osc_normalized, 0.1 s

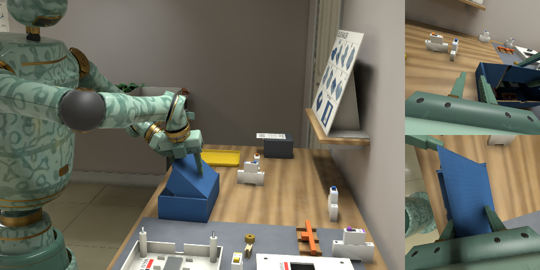R 544 -13 111, 17 32 -93, 98 0 18, 54. L 509 161 104, 89 -20 -41, -18 -98 8, 30. Base. Camera 782 -1204 533, -16 95 -25, 99 17 1

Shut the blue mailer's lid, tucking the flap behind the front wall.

[-0.025, -0.001, -0.021, -0.002, -0.010, -0.001, -0.04, 0.024, 0.008, 0.006, 0.033, 0.046, -0.088, 0.46, 0.000, 0.000, 0.000]
